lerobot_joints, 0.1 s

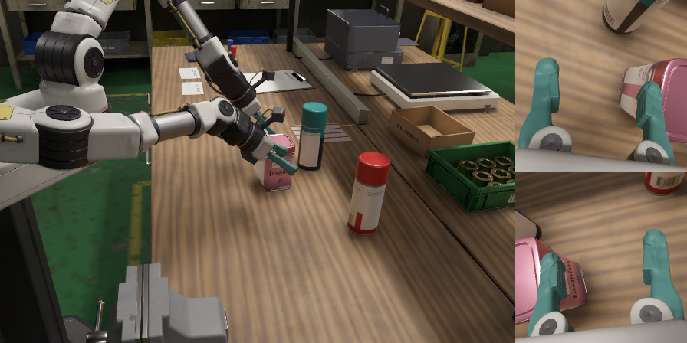R joints -40 101 90 42 36 -45 61, 427 431 119, 58 56 -59, 70 -71 1, 71. L joints 106 43 48 126 47 -20 101, 292 552 121, 39 44 -81, 74 -67 -1, 71. Torso joints 707. Camera 859 -357 624, -46 72 -52, 83 56 3
{"right_j1.pos": -39.8, "right_j2.pos": 101.4, "right_j3.pos": 90.3, "right_j4.pos": 42.5, "right_j5.pos": 36.3, "right_j6.pos": -44.9, "right_j7.pos": 60.8, "right_grip.pos": 98, "left_j1.pos": 106.4, "left_j2.pos": 43.5, "left_j3.pos": 48.0, "left_j4.pos": 125.8, "left_j5.pos": 47.5, "left_j6.pos": -19.7, "left_j7.pos": 100.5, "left_grip.pos": 98, "t1.pos": 707.0}

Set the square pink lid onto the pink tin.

{"right_j1.pos": -40.1, "right_j2.pos": 101.8, "right_j3.pos": 90.2, "right_j4.pos": 41.7, "right_j5.pos": 36.4, "right_j6.pos": -43.9, "right_j7.pos": 60.7, "right_grip.pos": 100, "left_j1.pos": 106.6, "left_j2.pos": 44.7, "left_j3.pos": 48.0, "left_j4.pos": 125.5, "left_j5.pos": 46.4, "left_j6.pos": -20.1, "left_j7.pos": 100.7, "left_grip.pos": 100, "t1.pos": 707.0}
